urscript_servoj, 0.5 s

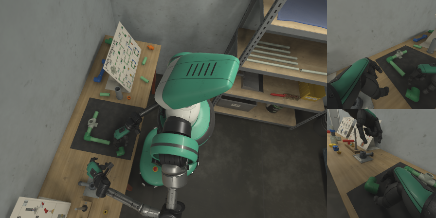R joints -3 12 -44 101 20 -35 17, 324 119 35, -6 50 -86, 87 45 20, 30, tips 15 15 124, 15 78 126, 6 44 74, -10 40 66, -21 39 60. L joints -21 50 8 115 81 -49 -3, 387 253 148, -5 -50 -86, -97 24 -8, 30, tips 15 -16 124, 15 -78 125, 6 -43 74, -10 -40 66, -22 -39 59. Torso joints 359. Base. Camera 80 409 1305, 2 -43 -90, -98 -17 7
servoj([-0.0526, 0.2175, -0.7606, 1.7652, 0.3447, -0.6101, 0.2967]) # right
rq_move(175) # right
set_thumb([0.015, 0.015, 0.124]) # right
set_index([0.015, 0.078, 0.126]) # right
set_middle([0.006, 0.044, 0.074]) # right
set_ring([-0.010, 0.040, 0.066]) # right
set_little([-0.021, 0.039, 0.060]) # right
servoj([-0.3590, 0.8797, 0.1372, 2.0129, 1.4114, -0.8501, -0.0453]) # left
rq_move(176) # left
set_thumb([0.015, -0.016, 0.124]) # left
set_index([0.015, -0.078, 0.125]) # left
set_middle([0.006, -0.043, 0.074]) # left
set_ring([-0.010, -0.040, 0.066]) # left
set_little([-0.022, -0.039, 0.059]) # left
set_torso([0.359])
set_base([0.000, 0.000, 0.0000])

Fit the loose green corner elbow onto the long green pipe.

servoj([-0.0529, 0.1815, -0.7736, 1.7072, 0.3189, -0.5750, 0.2930]) # right
rq_move(202) # right
set_thumb([0.015, 0.023, 0.124]) # right
set_index([0.015, 0.070, 0.125]) # right
set_middle([0.006, 0.044, 0.075]) # right
set_little([-0.021, 0.038, 0.060]) # right
servoj([-0.3593, 0.8803, 0.1371, 2.0156, 1.4096, -0.8500, -0.0419]) # left
set_middle([0.006, -0.044, 0.073]) # left
set_ring([-0.010, -0.040, 0.065]) # left
set_little([-0.021, -0.039, 0.060]) # left
